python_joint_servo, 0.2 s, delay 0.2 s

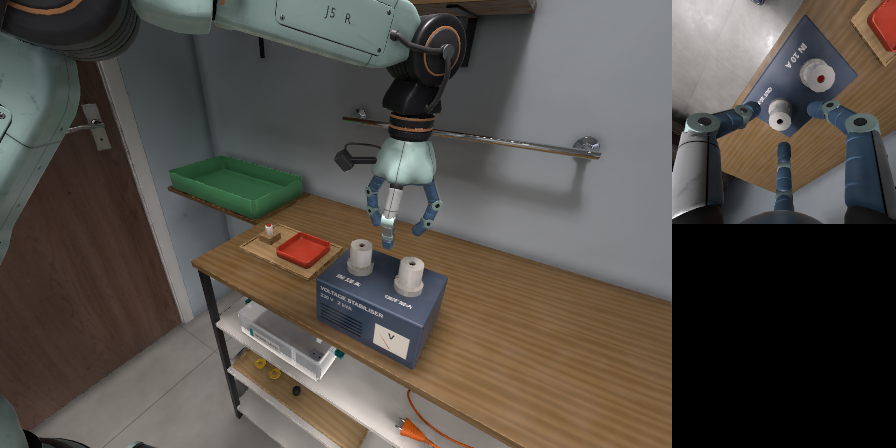R joints 50 23 73 10 78 -45, 360 -404 238, 0 2 -100, 99 -12 0, 61, tips 0 -39 147, 33 19 147, -33 19 147. Torso joints 144. Base. Camera -73 -426 486, 83 23 -50, 28 -96 2
arm.servo_j([0.880, 0.403, 1.266, 0.168, 1.359, -0.789])
arm.gripper.move(0.061)
arm.move_thumb(0.000, -0.039, 0.147)
arm.move_index(0.033, 0.019, 0.147)
arm.move_middle(-0.033, 0.019, 0.147)
torso.move(0.144)
base.move(0.000, 0.000, 0.000)

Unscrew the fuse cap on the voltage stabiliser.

arm.servo_j([0.910, 0.499, 1.152, 0.166, 1.379, -0.625])
arm.move_thumb(0.000, -0.040, 0.147)
arm.move_index(0.034, 0.020, 0.147)
arm.move_middle(-0.034, 0.020, 0.147)
